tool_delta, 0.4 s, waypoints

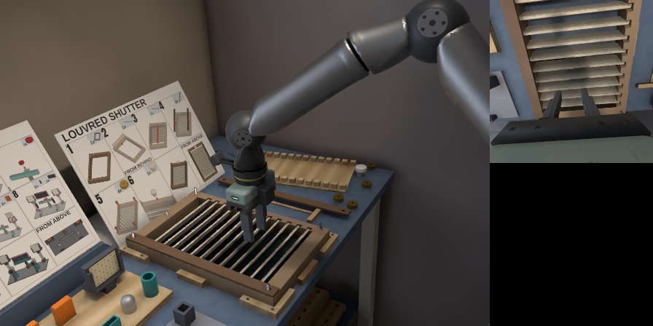R -22 570 822, 1 100 -1, 56 0 83, 38. Base. Camera 1459, -3 45 89, 100 8 0

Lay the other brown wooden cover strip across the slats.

R500663501500501500500 B500500500
